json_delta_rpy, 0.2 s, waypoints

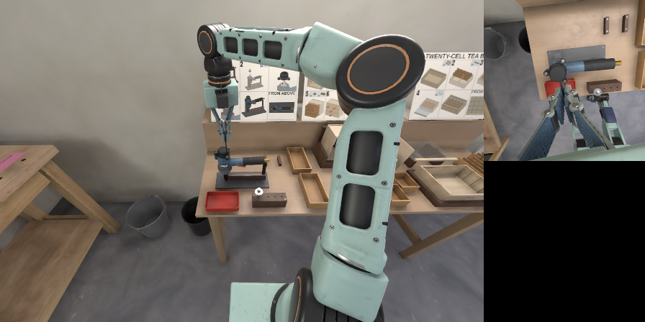R 505 204 1109, 0 -1 -100, 19 -98 1, 3. Base. Camera 3 136 1472, 72 1 -70, 2 -100 0

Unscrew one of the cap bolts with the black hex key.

{"arm": {"position": {"x": -1.0, "y": -2.0, "z": 3.0}, "rotation": {"roll": 0.0, "pitch": 0.0, "yaw": -24.5}, "grip": 0.00}, "base": {"forward": 0.0, "left": 0.1, "turn_left": 0.0}}
